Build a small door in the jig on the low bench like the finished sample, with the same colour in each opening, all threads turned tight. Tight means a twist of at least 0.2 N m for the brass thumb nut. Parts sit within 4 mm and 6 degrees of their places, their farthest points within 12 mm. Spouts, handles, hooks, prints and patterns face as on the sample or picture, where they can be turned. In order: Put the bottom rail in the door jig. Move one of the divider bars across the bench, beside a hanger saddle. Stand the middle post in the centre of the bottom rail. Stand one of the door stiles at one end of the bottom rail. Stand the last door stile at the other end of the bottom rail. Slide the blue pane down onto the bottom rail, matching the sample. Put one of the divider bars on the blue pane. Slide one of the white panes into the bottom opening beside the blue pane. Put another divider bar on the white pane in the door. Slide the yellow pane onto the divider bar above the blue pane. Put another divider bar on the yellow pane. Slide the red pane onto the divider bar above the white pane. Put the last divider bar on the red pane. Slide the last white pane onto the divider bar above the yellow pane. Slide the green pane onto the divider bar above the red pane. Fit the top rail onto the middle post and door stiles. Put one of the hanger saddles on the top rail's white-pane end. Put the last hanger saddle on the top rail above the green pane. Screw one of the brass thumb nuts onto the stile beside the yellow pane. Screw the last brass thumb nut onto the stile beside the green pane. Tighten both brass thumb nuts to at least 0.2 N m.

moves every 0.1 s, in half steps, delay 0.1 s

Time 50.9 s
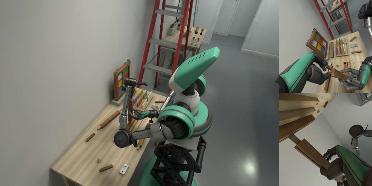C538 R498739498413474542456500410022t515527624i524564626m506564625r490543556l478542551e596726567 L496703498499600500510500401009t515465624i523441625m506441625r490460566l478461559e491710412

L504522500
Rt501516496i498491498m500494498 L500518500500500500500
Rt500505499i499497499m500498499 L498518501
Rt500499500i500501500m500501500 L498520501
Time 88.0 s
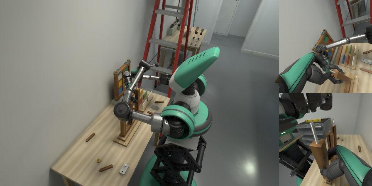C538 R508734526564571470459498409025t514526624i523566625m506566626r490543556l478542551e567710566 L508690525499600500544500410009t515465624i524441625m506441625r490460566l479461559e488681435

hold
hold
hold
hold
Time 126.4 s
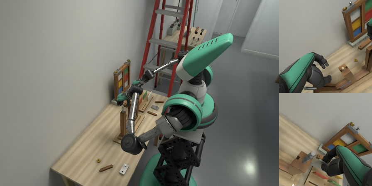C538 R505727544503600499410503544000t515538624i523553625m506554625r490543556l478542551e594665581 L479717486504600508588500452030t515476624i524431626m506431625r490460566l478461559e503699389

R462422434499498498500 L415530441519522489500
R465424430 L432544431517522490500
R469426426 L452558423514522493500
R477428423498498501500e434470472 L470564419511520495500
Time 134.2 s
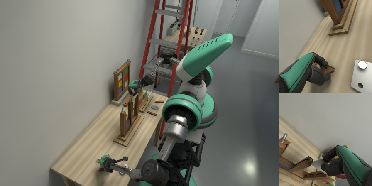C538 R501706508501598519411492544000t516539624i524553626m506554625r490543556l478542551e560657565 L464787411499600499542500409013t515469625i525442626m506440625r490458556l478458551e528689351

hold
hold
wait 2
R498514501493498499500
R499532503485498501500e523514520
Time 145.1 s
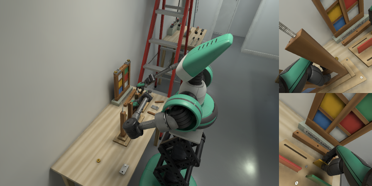C538 R518773598500600500409500542000t515539624i524553626m506554624r490543556l478542551e607674581 L503756515499600500591500459017t515471625i524440626m506439625r490457556l478458551e502701423

Lt500505500i500493500m500494500r500501501l500501501
Lt500507499i500491499m500493500r500501502
Lt500504499r500502506l501502505
Lt500501500m500497500r500501504l501501504
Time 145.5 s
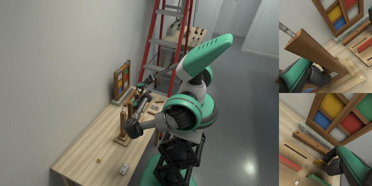C538 R518773598500600500409500541000t514539624i522553626m506554624r490543556l478542551e607674581 L503756515499600500591500459028t515476624i524433626m506433625r490458557l478459552e502701423

Li499499500r500503504l501502504
Lr500501505l501501505
Lt500499500
hold
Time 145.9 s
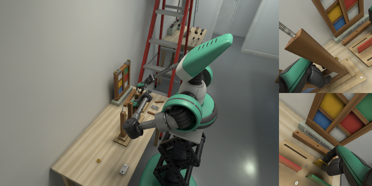C538 R518773598500600500409500541000t514539624i522553626m506554624r490543556l478542551e607674581 L503756515499600500591500459031t515476624i523430625m506431625r490460564l479462558e502701423

hold
R499478498 L502476499r500500501e493486503
R497454493502502499500 L502450499e486478504
R484436475507506501500 L502426499e485474505
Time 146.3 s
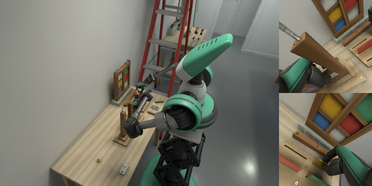C538 R517770598500600501409500542000t514539624i522553626m506554624r490543556l478542551e607673581 L503752515499600500591501459030t515476624i523430625m506431625r490460566l479461559e502700423

R469430453510508502500 L501412497e483472506
R461422441512508501500 L499402498e482468509
R462424434511508499500 L499402498e484468512
R465424430509506500500 L500402500e487466515
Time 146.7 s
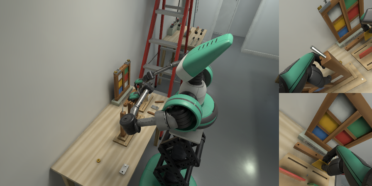C538 R511755588500600508412496547000t514539624i522553626m506554625r490543556l478542551e609670582 L503733515499600500591501459030t515476624i523430625m506431625r490460566l479461560e498694424

R468426429509506500500 L496402497e485464511
R472428427509506500500 L475412481e482464491
R473432424507506501500 L453426462e478468464
R473432420506504499500 L438434452
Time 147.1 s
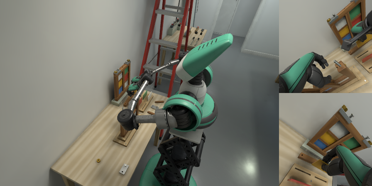C538 R505739573499599514414492551000t514539624i522553626m506554625r490543556l478542551e603668582 L500713513499600500591501459030t515476624i523430625m506431625r490460566l479461560e495686425

R474434417505504497500 L432442446
R479436417504504498500 L431448444
R481436418504502500500e439484487 L432450441
R483438417e434480482 L432456439
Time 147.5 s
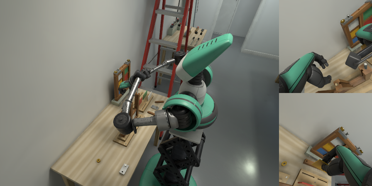C538 R499725555500598518416490553000t514539624i522553626m506554625r490543556l478542551e592667580 L485701501500600500591500459030t515476624i523430625m506431625r490460566l479461560e491680413

R483440413502502499500e430484478 L430462436
R486442409e431482475 L427466435
R486444409499500498500t503519493m500493497 L425470436
R486446409 L426474438
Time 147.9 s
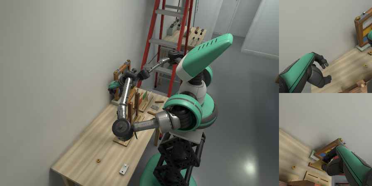C538 R495710534500598519416490553000t514539624i522553626m506554625r490543556l478542551e574662574 L468692485500600500591500459030t515476624i523430625m506431625r490460566l479461560e491675396

R488450408497498499500 L430478445
R489452408497498499500 L442482461e505484469
R491456407495498498500 L456488477
R490462405493496499500e442480448 L475494490
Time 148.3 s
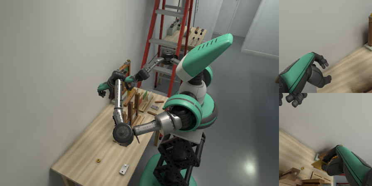C538 R493701516501598518416491553000t514539624i522553625m507554625r490543556l478542551e563659567 L456688476500600500591500459030t515476624i523430625m506431625r490460566l479461560e492673389

R491468402492494497500e448466447
R492474400488492499500e455464446
R492486400486490498500e461482450
R492506413483488497500
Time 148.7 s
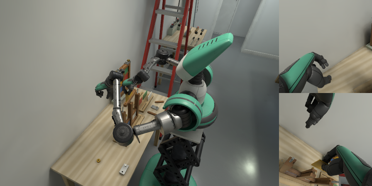C538 R491695491502600509412497548000t514539624i522553625m507554625r490543556l478542551e549653552 L454688475500600500591500459030t515476624i523430625m506431625r490460566l479461560e492672388

R492520431481488498500 L501498502500502500500
R491530462487492500500
R491532491 L501500502
R495518503
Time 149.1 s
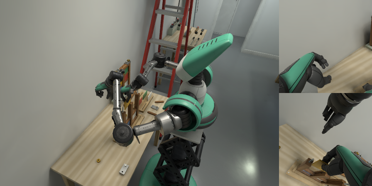C538 R489701482502600501410502543000t514539624i522553625m507554625r490543556l478542551e546657548 L454688476500600500591500458030t515476624i523430625m506431625r490460566l479461560e492672388

hold
R500500500
Rt504519493m499492496
hold
hold
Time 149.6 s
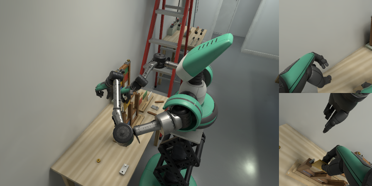C538 R488701482502600501410502543000t514539624i522553625m507554625r490543556l478542551e546658548 L454688476500600500591500458030t515476624i523430625m506431625r490460566l479461560e492672388

hold
R497496495513506498500
R494496492523512498500
R497502493520510500500
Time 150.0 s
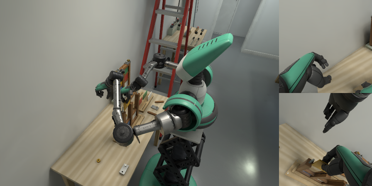C538 R488701482503600504410501545000t514539624i522553626m507554625r490543556l478542551e545657546 L454688476500600500591500458030t515476624i523430625m506431625r490460566l479461560e492672388

R498510496
R500510500
R501508502
R500506500498500501500
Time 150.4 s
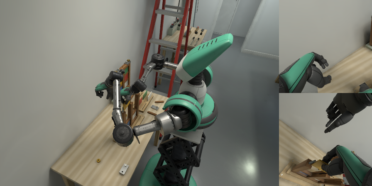C538 R487703481503599512413497548000t514539624i522553626m507554625r490543556l478542551e542656541 L454688475500600500591500458030t515476624i523430625m506431625r490460566l479461560e492672388

R500504496
R501502497495500503500
R502502504493500503500
R503504507493500503500
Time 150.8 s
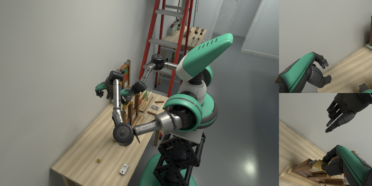C538 R487704481502599510413497549000t514539624i522553626m506554625r490543556l478542551e542657542 L454688476500600500591500458030t515476624i523430625m506431625r490460566l479461560e492672388

R503506505493500503500
R503508505493500503500
R502506504
hold
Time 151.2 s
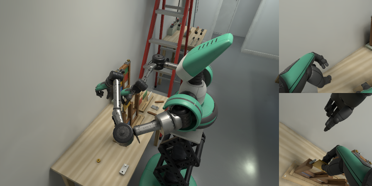C538 R488705482500600505413497549000t514539624i522553626m506554625r490543556l478542551e544659545 L454688476500600500591500458030t515476624i523430625m506431625r490460566l479461560e492672388

hold
hold
hold
hold
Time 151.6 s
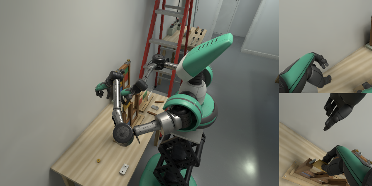C538 R488705482499600505413497549000t514539624i522553625m506554625r490543556l478542551e544659546 L454688476500600500591500458030t515476624i523430625m506431625r490460566l479461560e492672388

R501522502497494499500e505506511
R501548502495488498500e511518519
R502566504495488498500e512532516
R502574504e509532509
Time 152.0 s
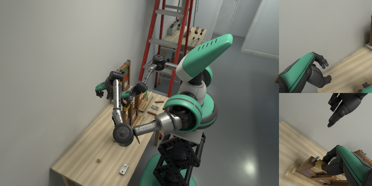C538 R488712482500600502410499544000t514539624i522553626m506554625r490543556l478542551e545661547 L454688476500600500591500458030t515476624i523430625m506431625r490460566l479461560e492673388

R503584501498498501500e504536500
R500582500e503538496
R500576500e502534495
R500570500
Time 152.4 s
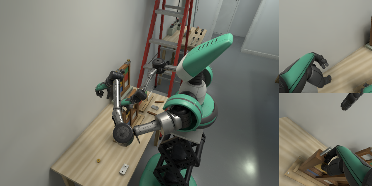C538 R488732483500600501409500542000t514538624i522553626m506554625r490543556l478542551e547671548 L454688476500600500591500458030t515476624i523430625m506431625r490460566l479461560e492672388

R500552500
R500532500500498500500t503514495i499490496m499494497
R501516502t501505499i500497499m500498499
Rt500499500i500501500m500501500
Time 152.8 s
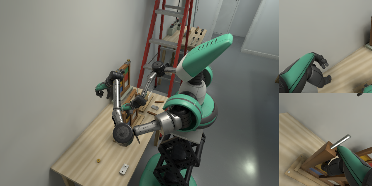C538 R488740483500600501409500541000t514538624i523553626m506553624r490543556l478542551e547674547 L454688476500600500591500458030t515476624i523430625m506431625r490460566l479461560e492672388

Rt500499500i499502500m500502500
Rt500499500i499502500m500502500
R500500500t500498500i499502500m500503500
Rt500495499i500507500m500506500r500499501l500499501
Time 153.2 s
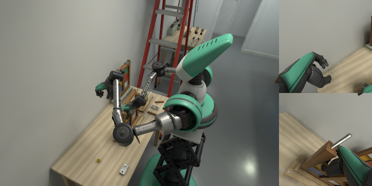C538 R488741483501600501409500541004t514536625i522555626m506556625r490543556l478542551e547675547 L454688476500600500591500458030t515476624i523430625m506431625r490460566l479461560e492672388

Rt500494500i501507500m500506501r500497503l500499504
Rt501496500m500505501r500498506l500499503
Ri501503500l501499506
Ri501501500r500500503l501499504
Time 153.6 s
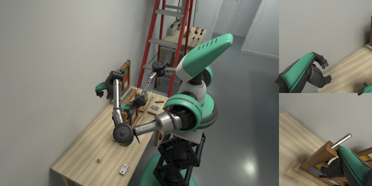C538 R488741483500600501409500541016t515531625i523562626m506562625r490540561l478540555e547675547 L454688476500600500591500458030t515476624i523430625m506431625r490460566l479461560e492672388

Rr500500502l501499504
Rr500500502l500500502
Rr500500502
Rr500500502l500500501
Rr500500502
hold
R500496500
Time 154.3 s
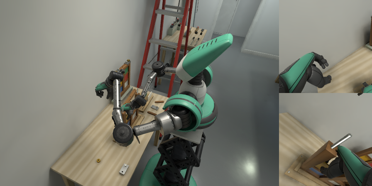C538 R488740483500600501409500541017t515530625i523563626m506562626r490540565l479539560e547675547 L454688476500600500591500458030t515476624i523430625m506431625r490460566l479461560e492672388

R500478500
R500454500
R500430500e496466506
R500414500e496456506
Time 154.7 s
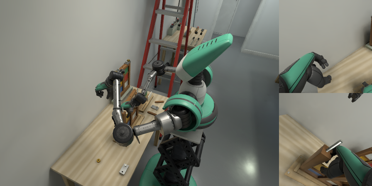C538 R488734483500600501409500542017t515530625i523563626m506562626r490540566l479539560e547673548 L454688476500600500591500458030t515476624i523430625m506431625r490460566l479461560e492672388

R495408504e499456507
R489412514e502458510
R478440543501498497500
R472474573503496496500
